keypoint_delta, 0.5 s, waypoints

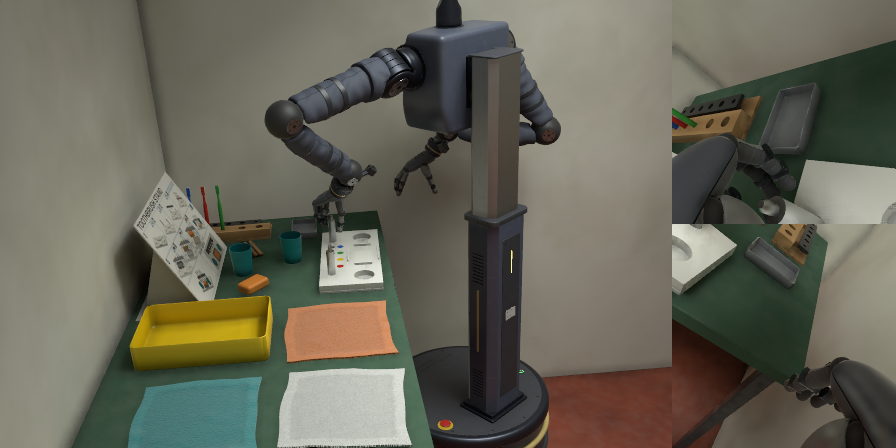R 204 828 2240, 0 100 0, -100 0 7, 96, tips 15 -12 123, 21 106 124, 4 106 125, -13 107 122, -28 104 102. L -71 828 2002, -2 100 3, 67 3 -74, 47, tips 14 -16 124, 24 -77 125, 6 -77 125, -10 -41 66, -21 -39 60. Base. Camera 906, -3 38 92, 100 7 0

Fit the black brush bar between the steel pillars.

R500500500 L495452506499498496508501492t500500500i500500500m500499500r500500500l500500500
